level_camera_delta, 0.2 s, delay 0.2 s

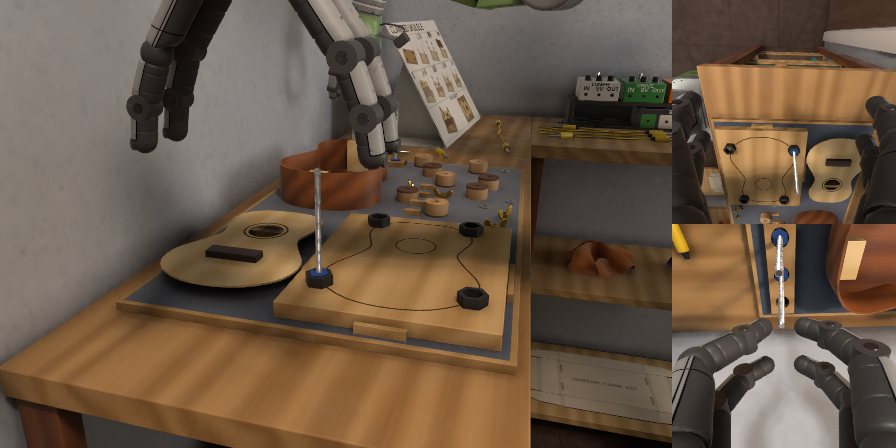R 17 150 1134, -25 97 7, -30 -1 -95, 17, tips 18 -16 147, 18 16 146, -18 16 146, -18 -17 147. L -45 72 363, 0 100 0, -96 0 29, 126, tips 18 74 147, 18 -74 147, -18 -74 147, -18 74 147. Base. Camera 293, 0 34 94, 100 0 0

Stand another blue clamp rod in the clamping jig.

R500545501500500500501t500500500i500501500m500500500r500500500 L500500500 B500500500
